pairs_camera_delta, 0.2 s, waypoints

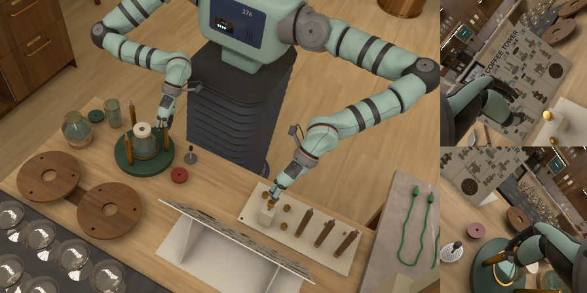R -174 -65 1252, -8 62 78, -46 68 -57, 3, tips 15 30 104, 19 39 102, 0 53 107. L 162 121 1043, -8 61 79, 69 -54 49, 30, tips 10 -18 104, 17 -61 106, 3 -61 105. Base. Camera 1115, 8 -61 -79

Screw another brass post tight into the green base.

R: position x=-4 y=-1 z=+2 rotation rx=+2.2 ry=-13.6 rz=-17.2 grip=+2 thumb thumb_x=+0 thumb_y=-1 thumb_z=-1 index index_x=+0 index_y=+1 index_z=-1 middle middle_x=-1 middle_y=+2 middle_z=-1 | L: position x=-1 y=-1 z=+0 rotation rx=+0.0 ry=+0.1 rz=+0.0 grip=+1 thumb thumb_x=+0 thumb_y=+0 thumb_z=+0 middle middle_x=+1 middle_y=+0 middle_z=+1 | base forward=+0 left=+0 turn_left=+0.0
